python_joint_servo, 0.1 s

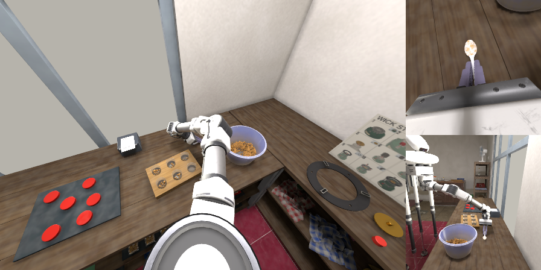R joints 13 91 -128 68 -110 85 -46, 870 8 781, 22 -67 -71, -95 -32 1, 6. Torso joints 665. Base. Head -1 45. Camera 251 -1 1459, 70 -1 -71, -1 -100 0
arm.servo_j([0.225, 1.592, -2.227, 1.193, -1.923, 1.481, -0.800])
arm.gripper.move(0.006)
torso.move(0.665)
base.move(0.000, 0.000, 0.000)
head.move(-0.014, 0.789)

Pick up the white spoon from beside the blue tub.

arm.servo_j([0.250, 1.642, -2.203, 1.236, -1.891, 1.507, -0.815])
arm.gripper.move(0.004)
